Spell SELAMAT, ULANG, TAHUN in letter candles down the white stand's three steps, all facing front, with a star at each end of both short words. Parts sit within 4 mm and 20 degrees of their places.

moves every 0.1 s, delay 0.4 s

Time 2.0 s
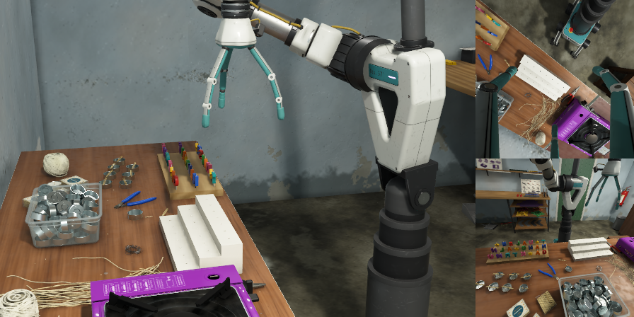C518 R501581572500600500535500406175t500404700i583548700m417548700e489524662

R490499499493500502500e503502519
R487499500491500502500e505501524
R483498501489500503500e506503529
R480497501488499504500e506506532
R478496502486499505500e507510537
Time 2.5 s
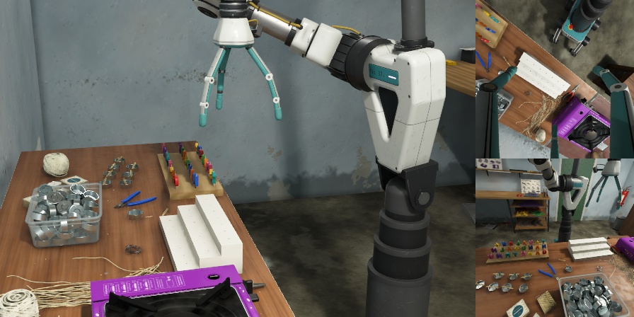C518 R498581572499600495535495406175t500404700i583548700m417548700e489524665

R475494503484498506500e510510540
R473492504483498507500e513510544
R469490504481498509500e515513546
R465490501478498512500e516518546
R459492495476498514500e515523544
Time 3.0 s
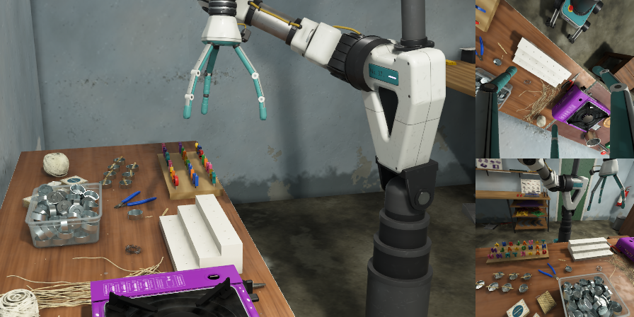C518 R489580572494597477537480409175t500404700i583548700m417548700e492526679

R457496487476499515500e510527535
R458501479477499515500e504530524
R465506472478499515500e500530516
R474509469479497514500e497531511
R484511468480494513500e497532508
